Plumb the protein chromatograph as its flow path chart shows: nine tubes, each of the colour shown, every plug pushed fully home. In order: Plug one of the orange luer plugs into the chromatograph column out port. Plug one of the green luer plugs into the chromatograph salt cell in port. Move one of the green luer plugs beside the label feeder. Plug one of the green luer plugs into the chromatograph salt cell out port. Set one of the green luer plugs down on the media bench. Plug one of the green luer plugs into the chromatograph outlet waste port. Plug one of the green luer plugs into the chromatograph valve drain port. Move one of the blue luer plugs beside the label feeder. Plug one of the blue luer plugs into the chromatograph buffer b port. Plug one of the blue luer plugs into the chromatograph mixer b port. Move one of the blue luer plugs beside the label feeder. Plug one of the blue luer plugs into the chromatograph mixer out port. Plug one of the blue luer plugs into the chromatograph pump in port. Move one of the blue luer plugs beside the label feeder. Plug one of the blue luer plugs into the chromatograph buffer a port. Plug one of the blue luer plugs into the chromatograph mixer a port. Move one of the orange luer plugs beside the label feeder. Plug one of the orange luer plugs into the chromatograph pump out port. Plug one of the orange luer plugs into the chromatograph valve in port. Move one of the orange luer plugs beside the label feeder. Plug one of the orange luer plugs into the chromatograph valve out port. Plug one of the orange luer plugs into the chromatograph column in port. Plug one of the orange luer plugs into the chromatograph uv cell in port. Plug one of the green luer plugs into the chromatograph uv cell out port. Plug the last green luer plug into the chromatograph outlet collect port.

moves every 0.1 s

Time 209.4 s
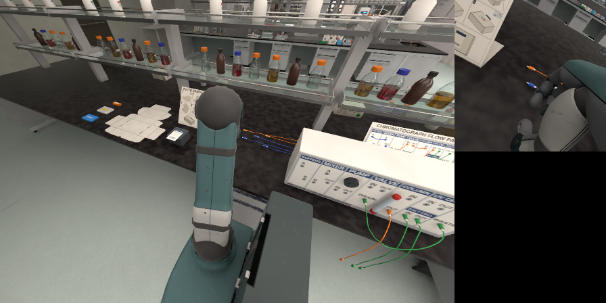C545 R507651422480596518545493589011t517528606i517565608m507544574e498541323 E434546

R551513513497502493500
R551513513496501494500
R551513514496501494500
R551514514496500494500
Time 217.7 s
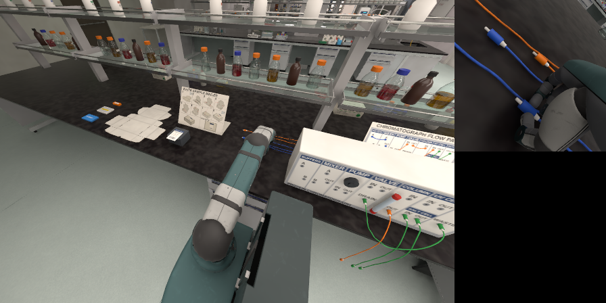C545 R572694455499600501546500589001t518537607i518563607m507544574e529599358 E434546

R500490500t501502497i501495498m500500498
R500486500t501507495i502491496m500500497
R500484500t501509495i502491495m500500497
R500484500t499500502i499498502m500500502
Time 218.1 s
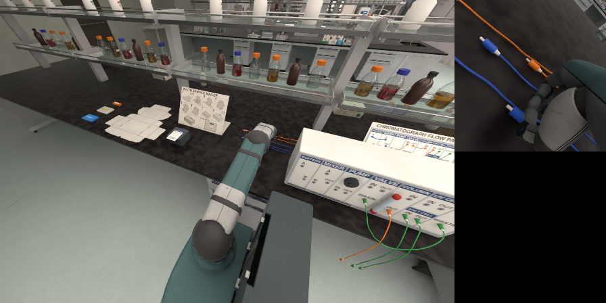C545 R573688456499600501546500589000t519542602i520555604m507544571e528595358 E434546

R500490500t499497504i499499504
R500496500
Rt499502501i500496501
Rt500504500i501496500
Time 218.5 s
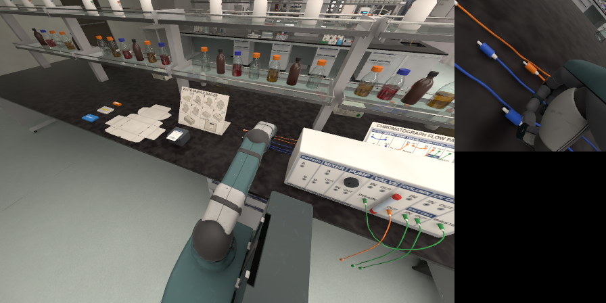C545 R573686456499600501546500589000t517540606i519554608m507544574e528594357 E434546

Rt501504498i501496498m500500499
R498500501t501504497i501496497m500500498
R490500506500499501500t501499499i500500498m500500499
R481501511501499501500t500492502i499508500m499500501
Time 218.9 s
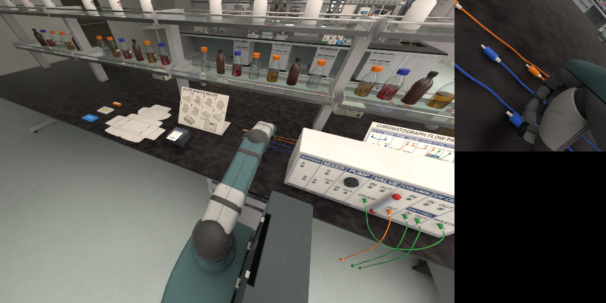C545 R570686457498600501545500589000t518541606i519553607m507544573e527594358 E434546

R473502517501498502500t500489500i498512500
R467502520501497502500t499489501i498511501
R463502523501497502500
R462502524501498503500
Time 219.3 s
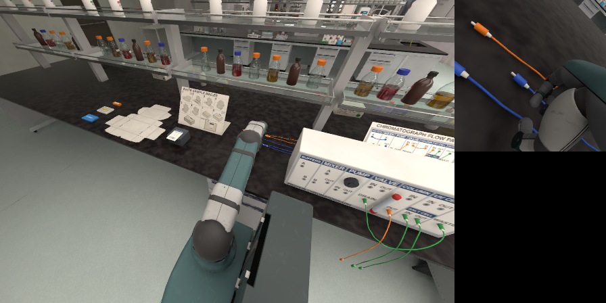C545 R556687466495600502542500591010t517529607i517565608m506544574e522598361 E434546

R464502522501498503500i500501500
R468502519501498502500
R476501515501498501500
R483500510501499501500
